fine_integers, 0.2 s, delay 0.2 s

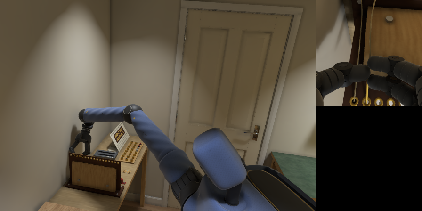R 568 -962 183, 29 63 -72, -91 41 0, 0, tips 0 -10 158, 15 7 160, -15 8 160. Base. Camera 442 475 1073, -26 -91 -33, -97 25 7
56763,-96216,18343,-13247,20543,5297,0,0,-1020,15849,1517,687,15952,-1517,839,16048,0,0,0

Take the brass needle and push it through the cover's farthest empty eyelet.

56733,-96411,18873,-13058,20392,5352,0,0,-766,15712,1517,526,15864,-1517,476,15886,2,4,4
